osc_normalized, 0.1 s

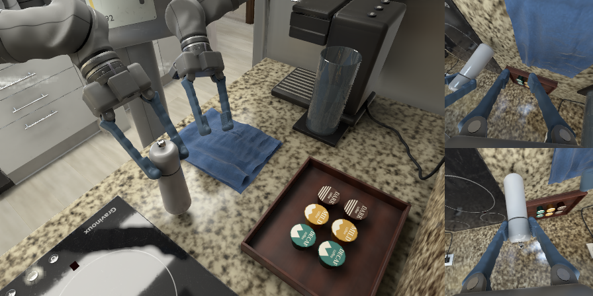R 654 -45 167, 65 26 -71, -38 93 0, 42. L 550 87 110, 73 -8 -68, -17 94 -30, 44. Camera 987 -74 521, -65 26 -72, 41 91 -4

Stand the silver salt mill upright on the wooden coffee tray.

[0.100, 0.088, 0.048, 0.002, -0.004, 0.005, 0.46, 0.000, 0.000, 0.000, 0.000, 0.000, 0.000, 0.29]
